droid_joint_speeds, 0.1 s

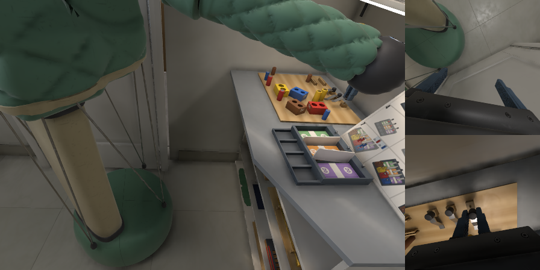R joints 53 64 -60 74 76 -82 56, 788 -697 846, 0 0 -100, -76 -65 0, 18. L joints -67 -12 23 138 17 -73 -25, 14 352 656, 0 0 -100, 0 100 0, 110. Torso joints 736. Base. Camera -295 -707 1306, 61 44 -65, 63 -77 7

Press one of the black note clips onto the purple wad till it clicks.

[-0.20, 0.40, 0.07, 0.57, 0.13, 0.04, 0.16, 1.00, 0.00, 0.00, 0.00, 0.00, 0.00, 0.00, 0.00, 0.00, 0.000, 0.000, 0.000, 0.00]
